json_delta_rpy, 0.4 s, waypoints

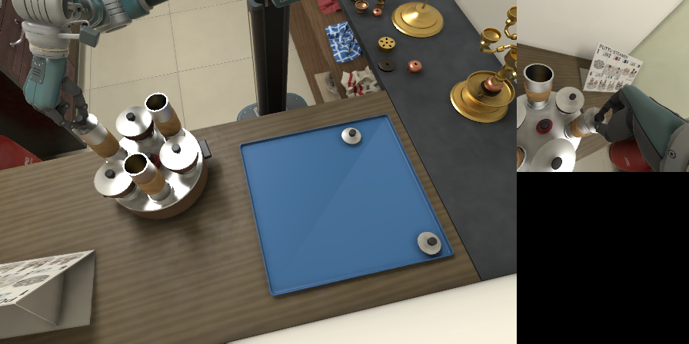R 318 -610 283, 3 2 -100, 66 -75 1, 5, tips 15 32 123, 16 60 125, 6 45 62, -10 43 56, -22 42 51. Base. Camera 825 -374 811, -41 12 -90, 37 93 -5

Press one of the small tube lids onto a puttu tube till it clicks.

{"arm": {"position": {"x": -0.5, "y": 1.1, "z": -6.8}, "rotation": {"roll": 0.1, "pitch": 0.0, "yaw": 0.0}, "grip": 0.00, "thumb": {"thumb_x": 2.8, "thumb_y": 25.8, "thumb_z": -10.0}, "index": {"index_x": 4.9, "index_y": -25.8, "index_z": -11.7}, "middle": {"middle_x": 0.0, "middle_y": 0.0, "middle_z": -0.1}, "ring": {"ring_x": -0.2, "ring_y": 0.3, "ring_z": -0.3}, "little": {"little_x": 0.4, "little_y": 0.0, "little_z": 0.0}}}
